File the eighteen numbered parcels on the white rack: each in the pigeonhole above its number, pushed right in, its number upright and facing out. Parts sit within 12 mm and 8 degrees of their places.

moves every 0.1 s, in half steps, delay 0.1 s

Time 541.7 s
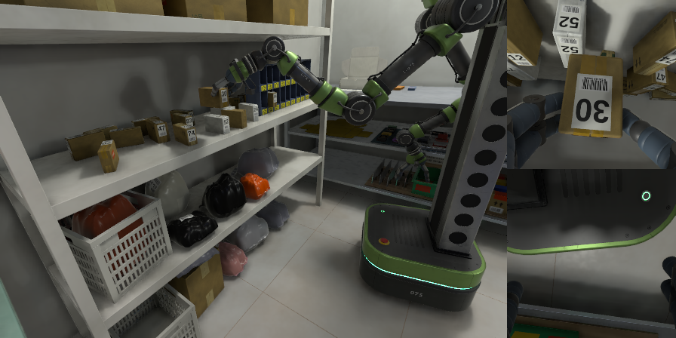C524 R709670560500600500408500540126t500425646i512574647m488574647e755558547 L471534492434557550439499421044t500531645i512469646m488469647e589551471

L616470611
L617476613
L619484615499500496500
L617488615
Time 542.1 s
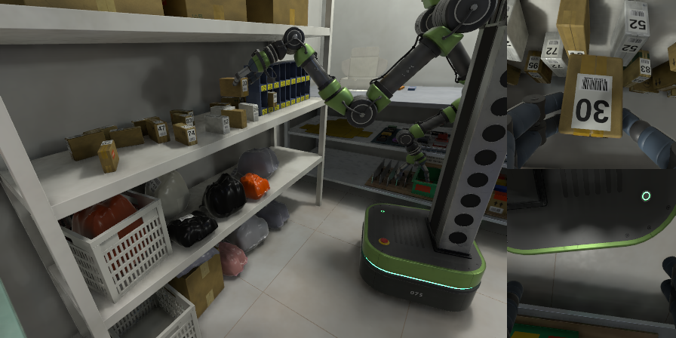C524 R709670560500600500408500540126t500425646i512574647m488574647e755558547 L492528511434557548441499420044t500531645i512469646m488469647e596556480

L618490617497500496500
L618494617
L618492617
L617494615500500498500
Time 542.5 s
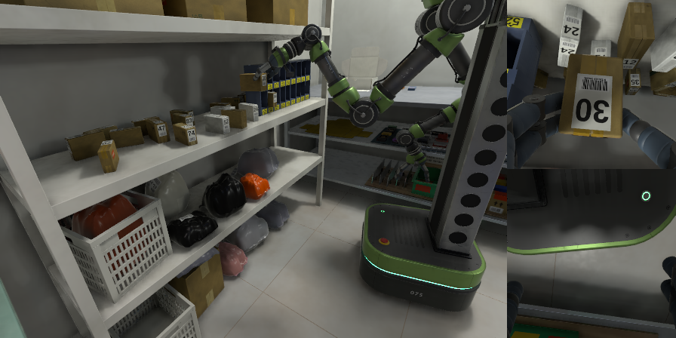C524 R709670560500600500408500540126t500425646i512574647m488574647e755558547 L511526531434559547441499419044t500531645i512469646m488469647e605560490

L615494613
L613494614
L611494614502502498500
L611494616
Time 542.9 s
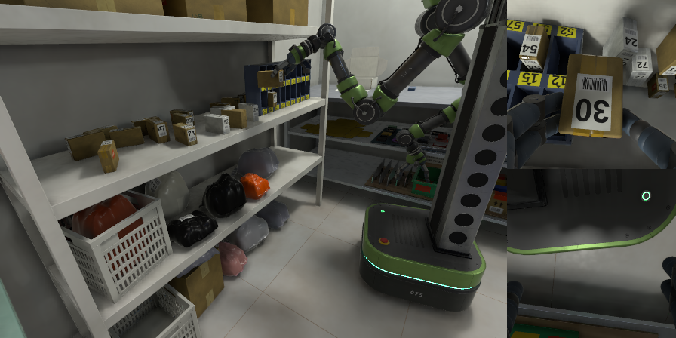C524 R709670560500600500408500540126t500425646i512574647m488574647e755558547 L530525550435559547441499419044t500531645i512469646m488469647e614561501

L610494618
L610496620500502500500
L608496621500504500500
L606494621
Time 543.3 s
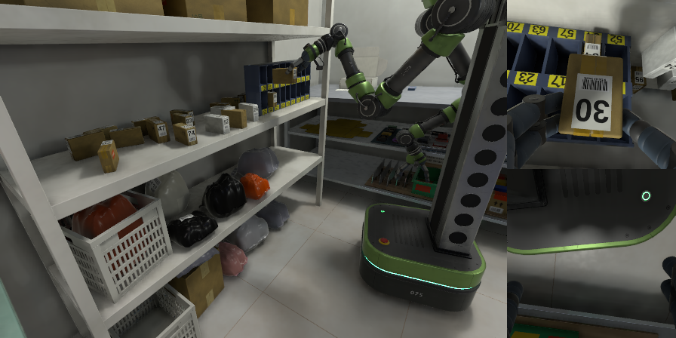C524 R709670560500600500408500540126t500425646i512574647m488574647e755558547 L549525571435559548441500420044t500531645i512469646m488469647e623559511

L605494624
L603494624
L599494625502502500500
L593494624502504500500
